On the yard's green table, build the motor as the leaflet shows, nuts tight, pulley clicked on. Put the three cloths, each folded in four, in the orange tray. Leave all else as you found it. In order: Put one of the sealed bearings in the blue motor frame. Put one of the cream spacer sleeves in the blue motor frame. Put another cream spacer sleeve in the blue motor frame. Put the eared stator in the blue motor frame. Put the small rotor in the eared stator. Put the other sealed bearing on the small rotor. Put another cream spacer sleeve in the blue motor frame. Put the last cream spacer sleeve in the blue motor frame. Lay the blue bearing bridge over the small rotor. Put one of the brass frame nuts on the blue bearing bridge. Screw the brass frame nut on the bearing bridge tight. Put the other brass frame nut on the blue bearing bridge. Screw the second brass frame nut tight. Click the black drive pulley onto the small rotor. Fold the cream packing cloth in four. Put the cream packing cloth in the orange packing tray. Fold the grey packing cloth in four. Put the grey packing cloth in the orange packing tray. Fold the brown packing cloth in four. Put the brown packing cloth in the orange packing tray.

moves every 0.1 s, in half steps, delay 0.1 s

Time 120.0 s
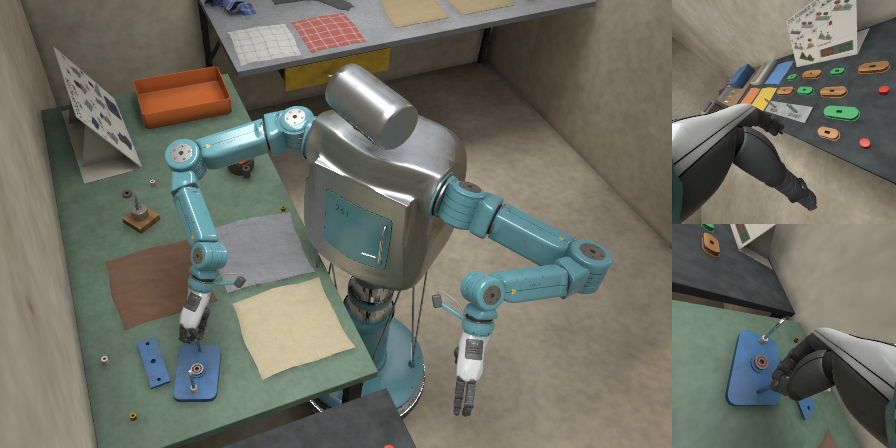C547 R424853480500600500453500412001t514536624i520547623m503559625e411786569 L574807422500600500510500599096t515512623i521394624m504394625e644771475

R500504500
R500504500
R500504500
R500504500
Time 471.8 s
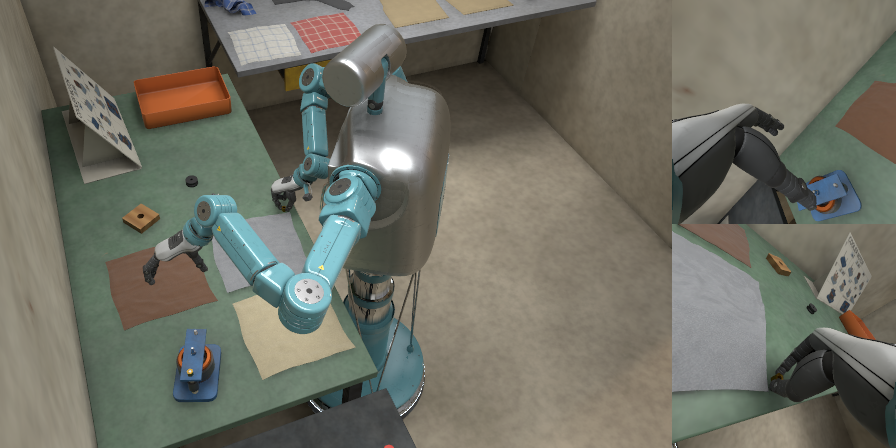C547 R470873615500600500405500531001t515535624i516558626m506544568e496794673 L418794484500600500597500525096t515512623i521394624m504394625e492757437

R500468502500502500500e493482505
R497460504500504500500m500500497e494478509
R496450512500506500500e501472516
R494444523500506500500e506464525
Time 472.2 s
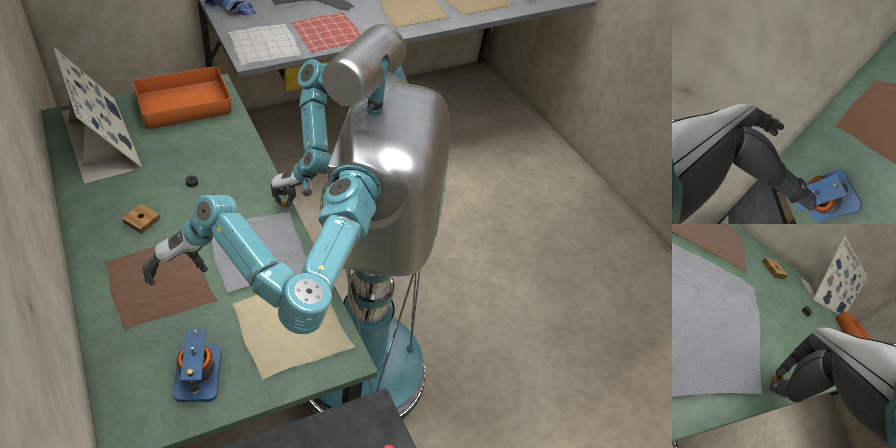C547 R470867616500600500406500533001t515535624i516558626m506544565e495790675 L418794484500600500597500525096t515512623i521394624m504394625e492757437

R489444543500506500500e518454539
R485446558500506500500e531448549
R483450570500508500500e544444554
R482456574500508500500e551446551
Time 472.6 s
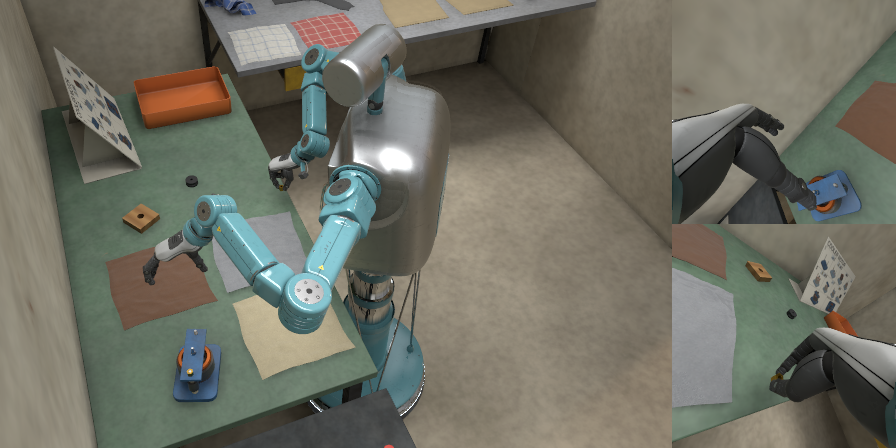C547 R468855624499600500407500537001t515535624i516558626m506544564e498781683 L418794484500600500597500524096t515512623i521394624m504394625e492757437

R480458576500508500500
R480462576500508500500
R480464576500508500500
R480466578500508500500
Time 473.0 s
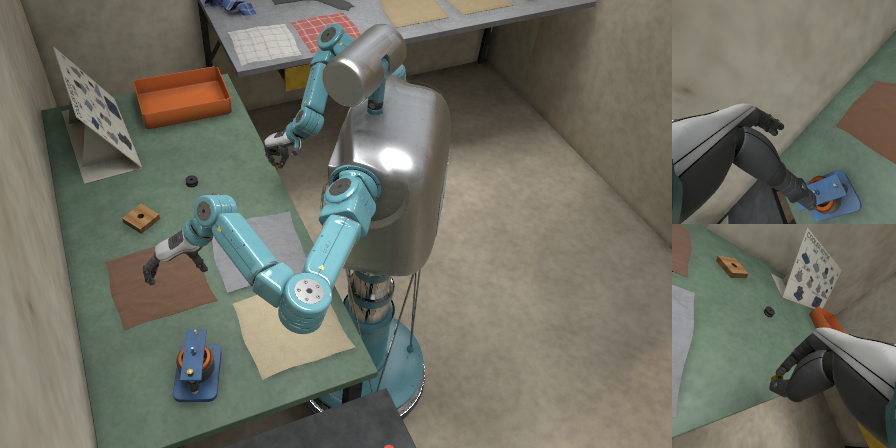C547 R463845642500600500410500543001t515535624i516558626m506544564e514768695 L418794484500600500597500524096t515512623i521394624m504394625e492757437

R479470580500508500500
R479474582502508500500e555472521
R479476584502508500500e550474516
R479478582500506500500
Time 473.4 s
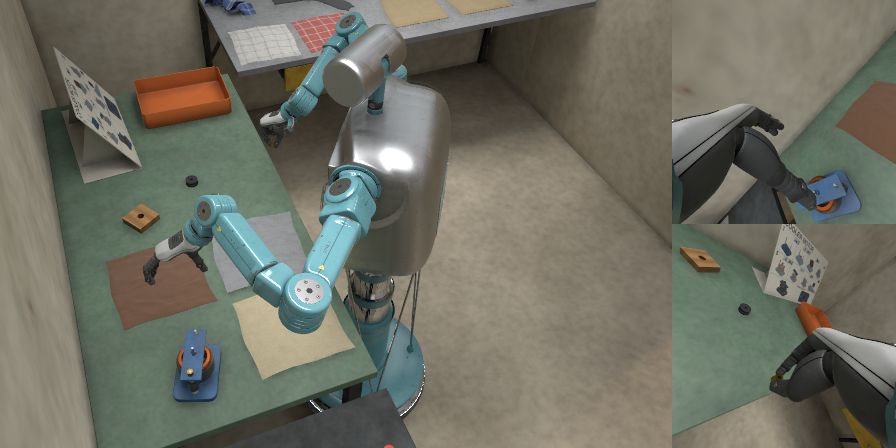C547 R459840657499600500412500548001t515535624i516558626m506544564e524764699 L418794484500600500597500525096t515512623i521394624m504394625e492757437

R480482574500506500500
R484484564500506500500
R486486552500506500500
R489490545
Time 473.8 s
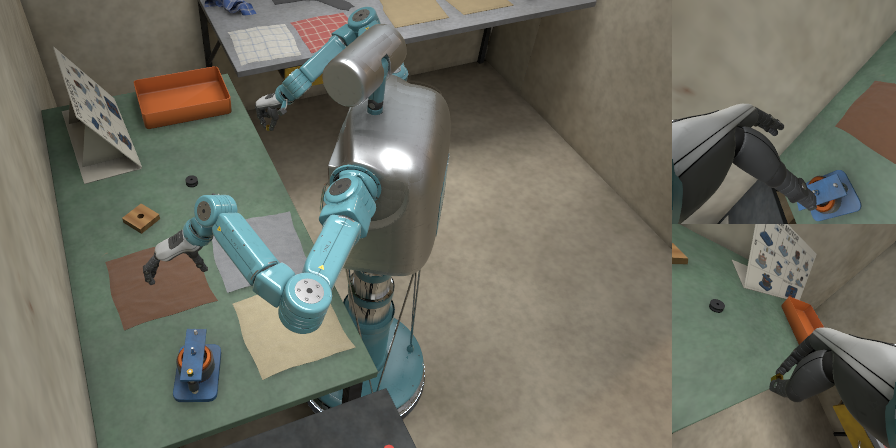C547 R455835673500600500414500552001t515535624i516558626m506544564e532761701 L418794484500600500597500525096t515512623i521394624m504394625e492757437

R491492533502502500500
R494494523502502500500
R496496512500502500500
hold
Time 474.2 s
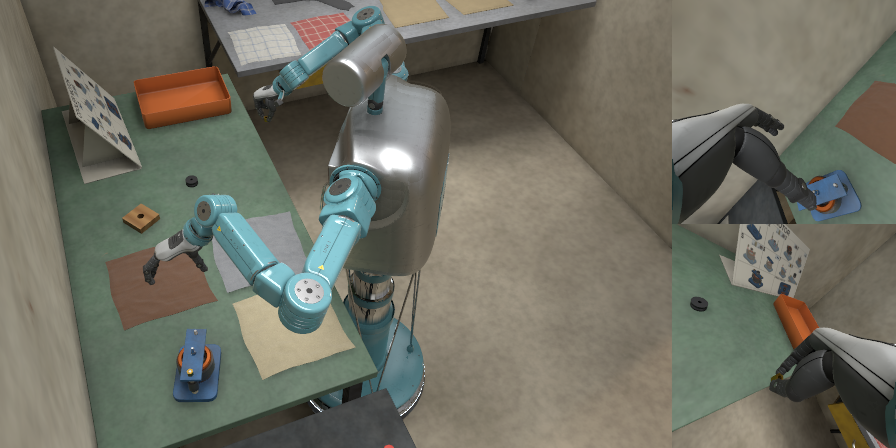C547 R453834681500600500416500554001t515535624i516558626m506544564e535761701 L418794484500600500597500525096t515512623i521394624m504394625e492757437

R500500500
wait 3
B500500501
B500500506
B500500513
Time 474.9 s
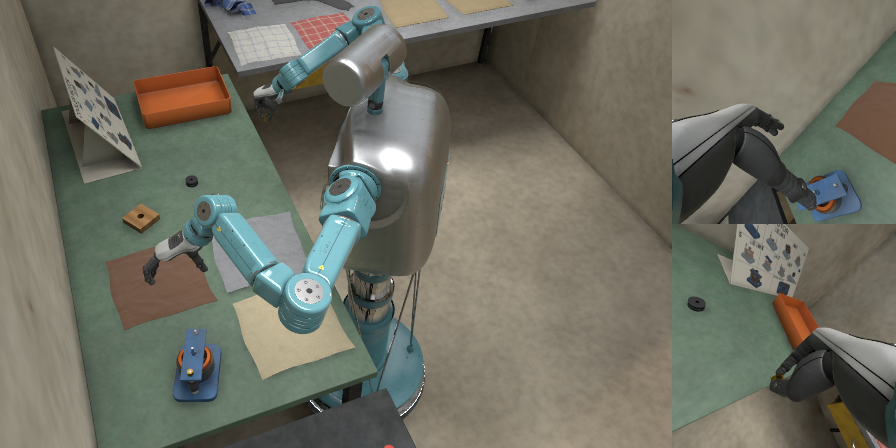C547 R453834680500600500416500554001t515535624i516558626m506544564e534761701 L418794484500600500597500525096t515512623i521394624m504394625e493757437

B500500521
B500500527
B500500534
B500500540
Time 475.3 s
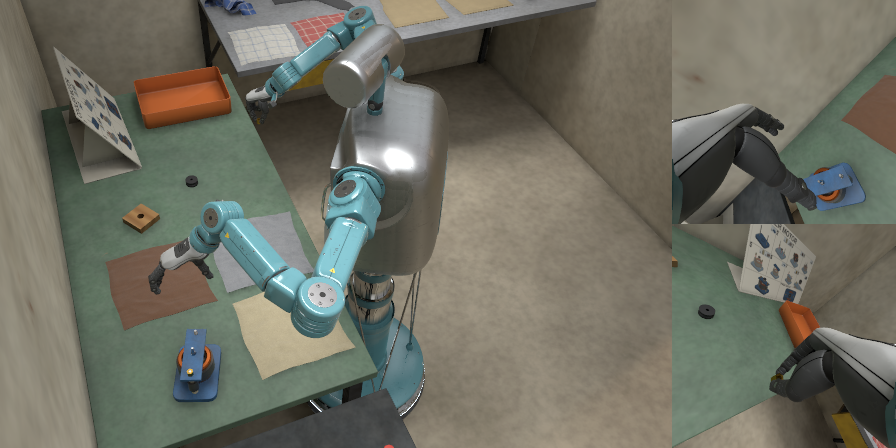C547 R445834674500600500412500548001t515535624i516558626m506544564e523761700 L424794476500600500595500532096t515512623i521394624m504394625e504757433

B500500546
B500500552
B500500558
B500500562
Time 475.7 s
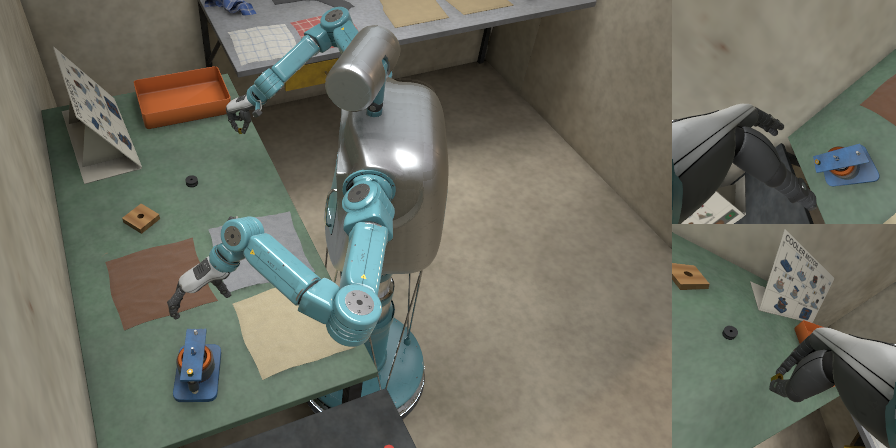C547 R429834658500600500406500534001t515535624i516558626m506544564e501761695 L439794459500600500589500545096t515512623i521394624m504394625e525757429

B500500566
B500500570
B500500574
B500500577
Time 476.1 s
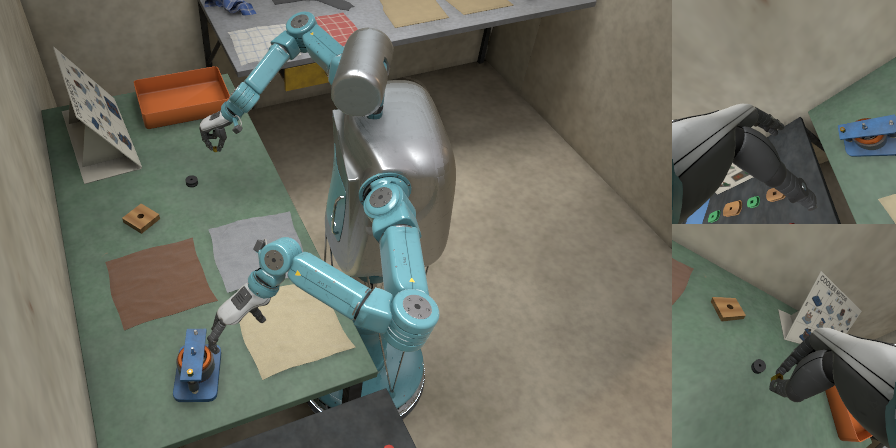C547 R414834636500600500401500516001t515535624i516558626m506544564e481761688 L460794442500600500579500561096t515512623i521394624m504394625e547757429

B500500579
B500500580
B500500581
B500500582
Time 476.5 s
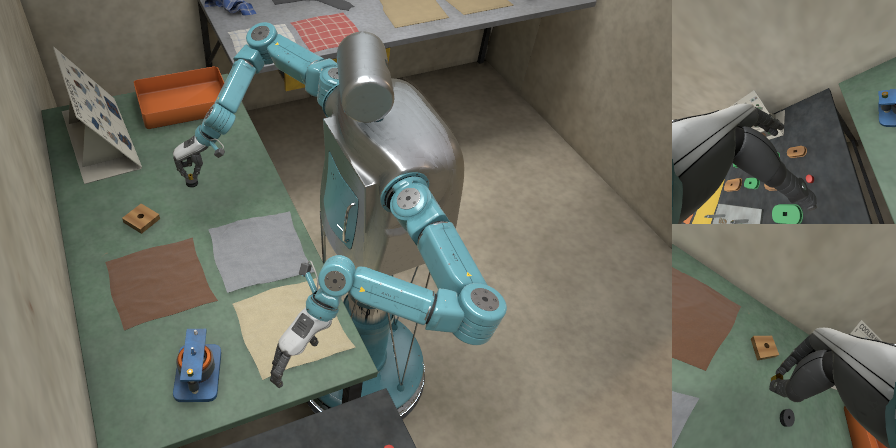C547 R401834604500600500400500492001t515535624i516558626m506544564e453761669 L492794426500600500562500578096t515512623i521394624m504394625e580757434

B500500582
B500500581
B500500580
B500500578
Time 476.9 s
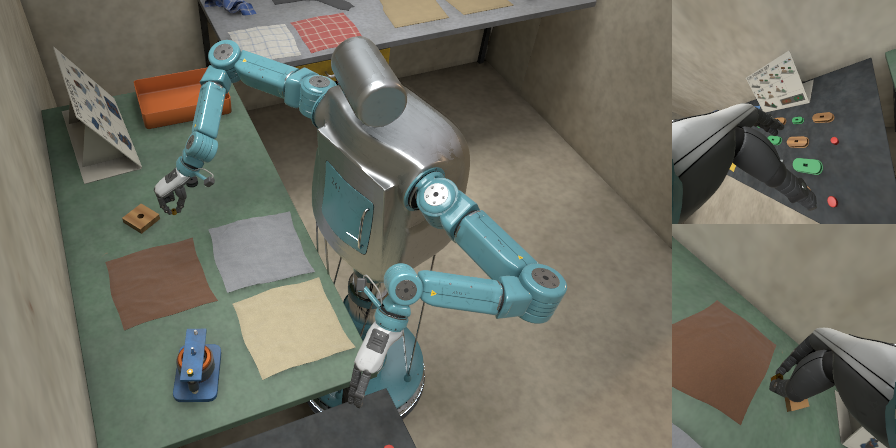C547 R396834567500600500406500467001t515535624i516558626m506544564e430761644 L529794419500600500540500591096t515512623i521394624m504394625e612757448

B500500575
B500500572
B500500569
B500500564
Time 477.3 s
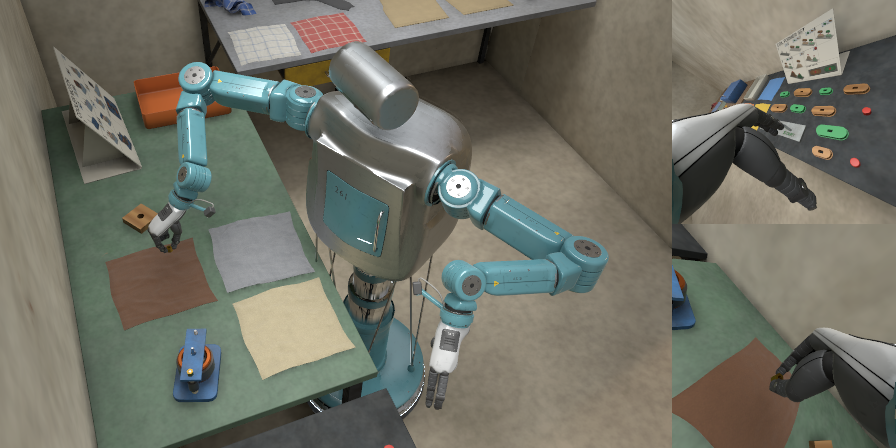C547 R400834529500600500417500444001t515535624i516558626m506544564e412761609 L567794421500600500515500599096t515512623i521394624m504394625e642757473

B500500559
B500500555
B500500550
B500500543
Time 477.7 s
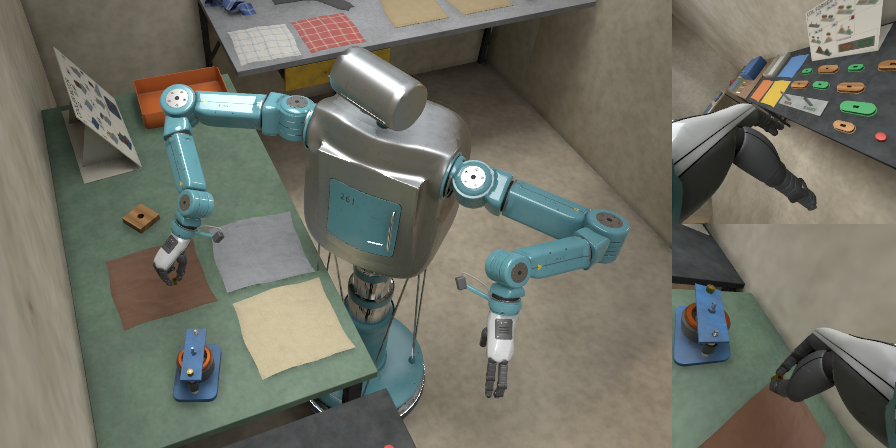C547 R409834504500600500429500430001t515535624i516558626m506544564e406761586 L593794428500600500497500600096t515512623i521394624m504394625e656757492

B500500537
B500500531
B500500524
B500500517
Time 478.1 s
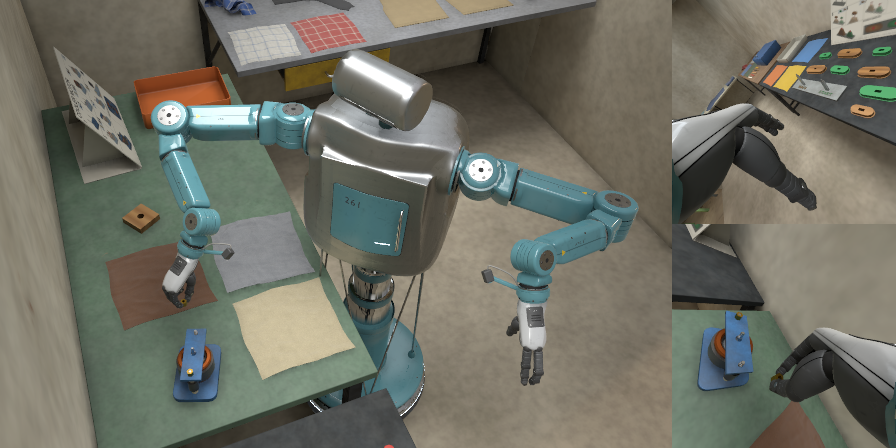C547 R416834490500600500437500422001t515535624i516558626m506544564e405761573 L608794434500600500486500599096t515512623i521394624m504394625e663757504

B500500510
hold
hold
hold
